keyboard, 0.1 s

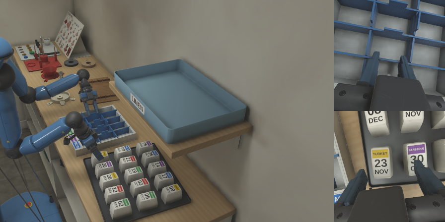R -275 1035 1232, 35 92 19, 46 0 -89, 94. L -370 1073 1623, 29 82 -49, -86 0 -51, 39. Base. Camera 1141, 3 54 84, 100 -6 0

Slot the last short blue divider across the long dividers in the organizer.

R> d4 f2 w9 e2 l1 x35 L> z16
